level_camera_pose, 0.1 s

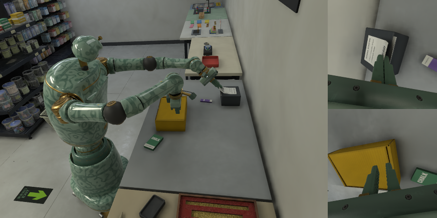R 12 661 935, 4 95 32, -12 32 -94, 16. L 285 703 1206, 69 66 -29, -67 74 11, 0. Base. Camera 805, -5 57 82, 100 9 0
R503665484504595532488532406016 L571676551569566471433574511000 B500500500

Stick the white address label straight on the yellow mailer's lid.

L570672552569566471434574511001
